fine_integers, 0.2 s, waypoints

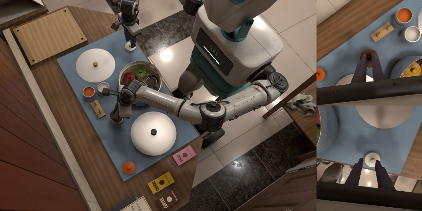R 302 -379 75, 0 0 -100, 2 -100 0, 36. L 571 -77 104, 27 -15 -95, -50 -87 0, 14. Base. Camera 711 334 1259, -26 -27 -93, -82 57 6
30171,-37941,7513,-31391,-306,16,3621,57095,-7724,10405,29267,-7833,4575,1436,0,0,0

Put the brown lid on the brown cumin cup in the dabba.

29719,-39265,5600,-31393,-32,15,3620,57189,-7604,10439,29272,-7807,4576,20,-53,-4,-1
